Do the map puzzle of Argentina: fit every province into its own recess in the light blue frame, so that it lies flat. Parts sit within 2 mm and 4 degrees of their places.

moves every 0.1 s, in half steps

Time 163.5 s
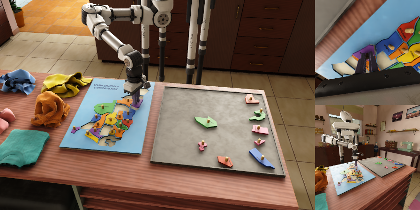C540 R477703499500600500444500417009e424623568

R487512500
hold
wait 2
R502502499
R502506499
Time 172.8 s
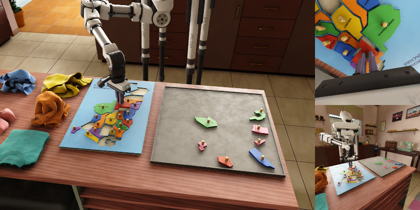C540 R459702498501600500425500567009e422619576

R493512501
hold
hold
R502502499
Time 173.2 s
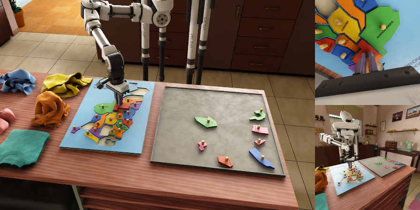C540 R458704498500600500426500568009e422620577

R502506499
R500510500
R500510500
hold
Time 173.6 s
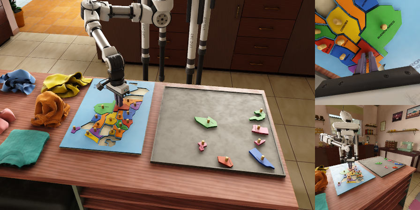C540 R458706497500600500426500568009e422621576

R500502500
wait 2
R500504500
R500506500500502500519
R500506500
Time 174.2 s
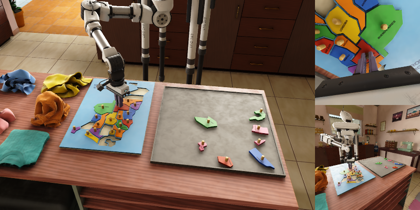C540 R458707497500600500427500568009e422621576

hold
hold
hold
hold
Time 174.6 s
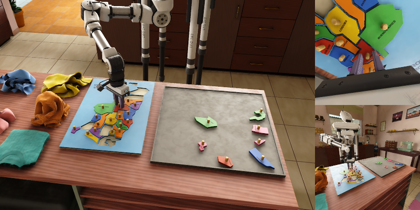C540 R458707497500600500427500568028e422622576

hold
hold
R504478499
R512456498
R533450499
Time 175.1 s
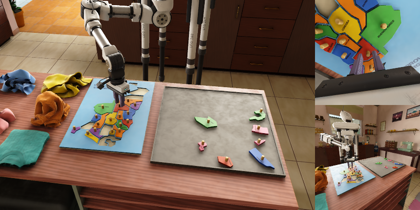C540 R459703497500600500427500568028e422619576

R560460497
R594478495
R617490491
R630498491
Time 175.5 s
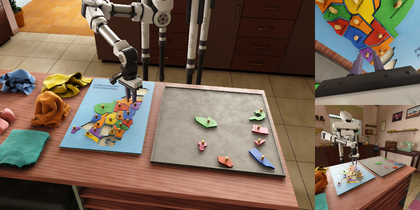C540 R476697496500600500427500568028e426615568

R633500491
R636500492
R636500492
R636500492
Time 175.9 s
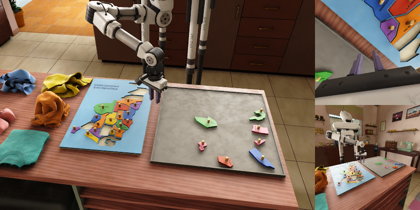C540 R503697494500600500427500568028e436615549

R636500492
R636500492
R636500492
R636500492
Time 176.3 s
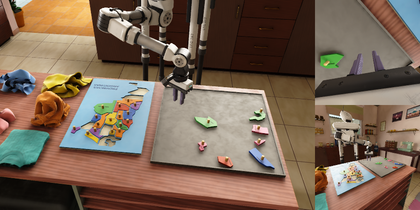C540 R528697492500600500427500568028e453616531

R636500492e603518427
R634500490
R634500490
R636500489
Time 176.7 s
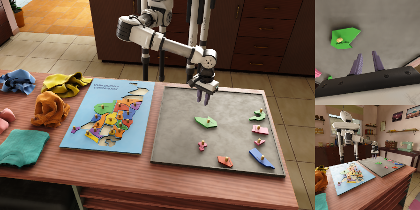C540 R559697490500600500427499568028e476619517

R636500492
R636500492
R634500490
R634500490
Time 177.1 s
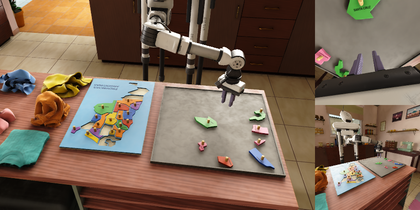C540 R584697488499600500427499568028e502622510

R634498490
R624500490
R614502491
R593506490
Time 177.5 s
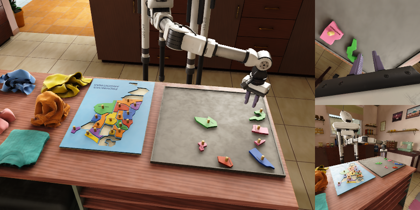C540 R613698486499600501427499568028e528626511

R573512494
R547514495
R529512497
R513506497
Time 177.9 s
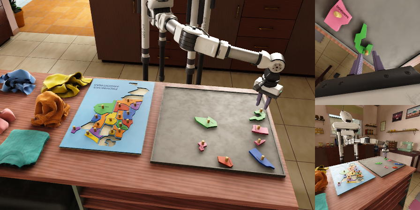C540 R625700486499600500427499568028e540629515

hold
hold
R499500498
R499502498
R499514498
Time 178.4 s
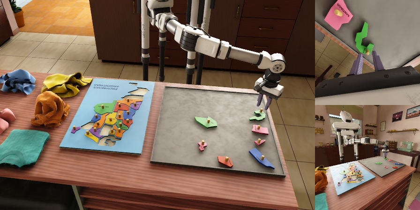C540 R625700485500600500427500568028e541630515

R500526500
R500530500
R500524500500500500472
R500516500
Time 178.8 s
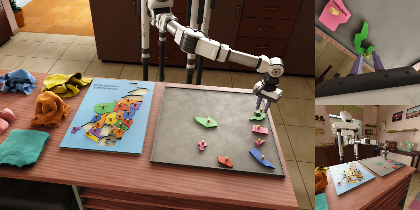C540 R625705485500600500427500568028e541632515

hold
R500502500
hold
hold
hold
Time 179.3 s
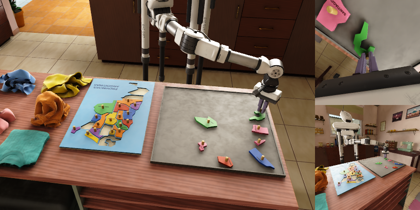C540 R625707485500600500427500568009e541633515

hold
R497478500500498500500
R490456498500496500500
R470448491500486500500
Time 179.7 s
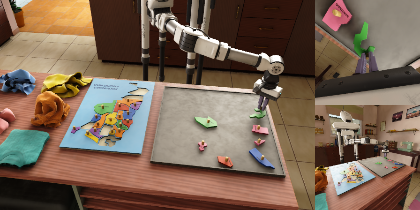C540 R624701485500600500425500567009e540630515

R443458485501476502500
R413474476501462502500
R393488471500454500500
R378498469500448500500
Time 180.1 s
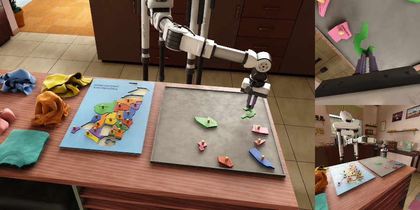C540 R608696481500600500412500547009e524626511

R375500468501446502500
R374500467501444502500
R375500468500444500500
R375500468500444500500
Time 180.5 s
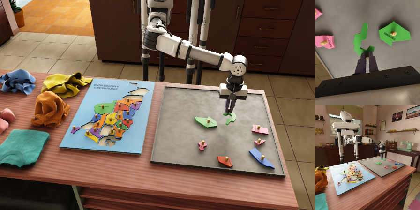C540 R583696474500600500400500510009e501625510

R375500468500444503500
R374500467500444503500
R374500467500446500500
R374500467500446500500
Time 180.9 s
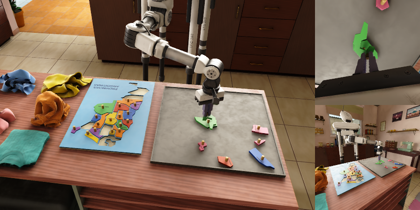C540 R553696467500600500406500467009e480624514

R375500468501444502500
R375500468501444502500
R377500467500444500500
R375500465500444500500
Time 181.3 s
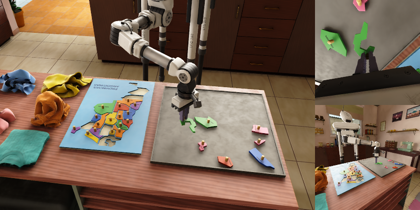C540 R528696461500600500426500433009e464625521

R375500468500444500500
R375500468500444500500
R375500468498444501500
R375500465500444503500
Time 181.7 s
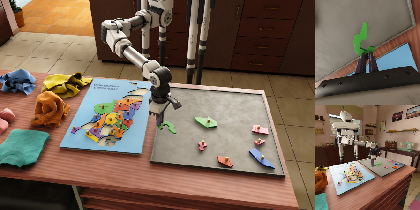C540 R502696454500600500458500409009e453627528

R374500467501444502500
R374500467500444500500
R374500467500444500500
R374500467500444500500
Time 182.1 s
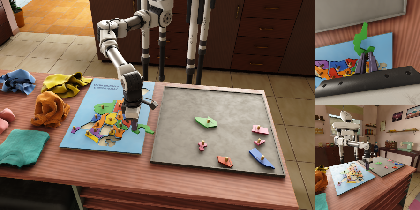C540 R476696448500600501496501400009e448629532

R377502467501444502500
R384506469498448501500
R396512472498452501500
R414524478498460501500
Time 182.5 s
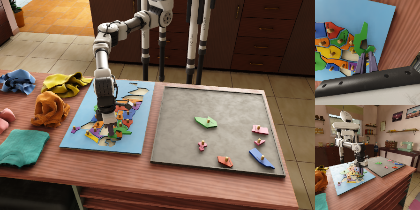C540 R453698442501600501530501405009e448632532

R433534482500470503500
R456534487500480503500
R472524492500488500500
R489512496500494500500
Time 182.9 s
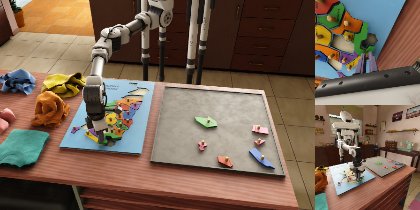C540 R444704440500600501543501410009e451636529

hold
hold
hold
R500502500
R500506500
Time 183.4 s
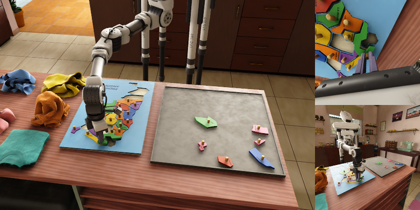C540 R444704440500600501543501410009e452637529

R500510500
R500510500
R500506500
hold
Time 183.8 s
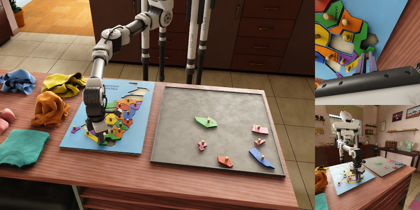C540 R444706440500600501543501410009e452638529

hold
R500504500
R500506500500500500519
R500506500
hold
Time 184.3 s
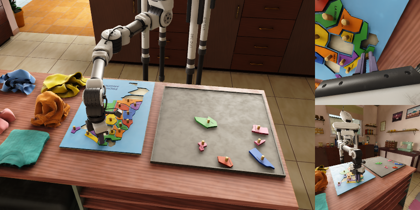C540 R444707440500600501543501410009e452638529

hold
hold
hold
hold
hold
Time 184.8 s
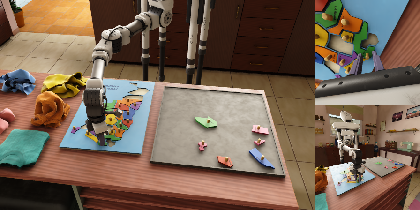C540 R444707440500600501543501410028e452638529

R500478500
R500458500
R500452500
R501466502
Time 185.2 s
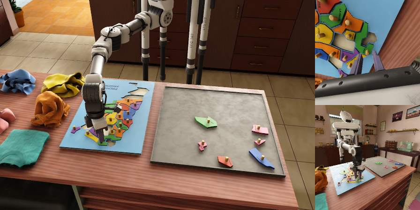C540 R444701440500600501543501410028e451635529

R500482500
R500494500
hold
hold
B500501500
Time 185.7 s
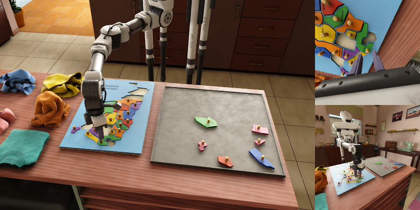C540 R444698440500600501543501410028e451634529

B499506500
B499514500
B499522500
B499528500
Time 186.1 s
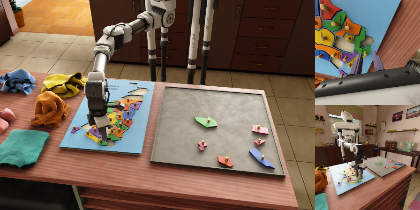C540 R449698438500600501543501410028e456634527

B498533500
B498537500
B498540500
B498542500
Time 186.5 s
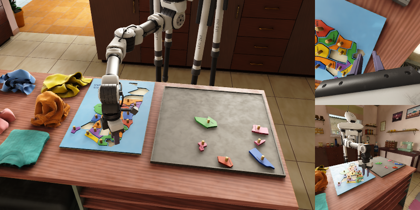C540 R463698432500600501543501410028e469634522

B498542500
B498541500
B498538500
B498535500
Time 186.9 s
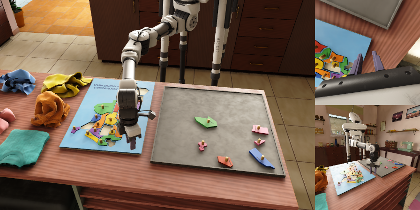C540 R478698426500600501543501410028e485634515

B498529500
B498523500
B499516500
B500509500
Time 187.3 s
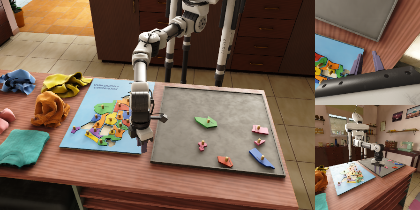C540 R488698422500600501543501410028e495634512

hold
hold
hold
hold
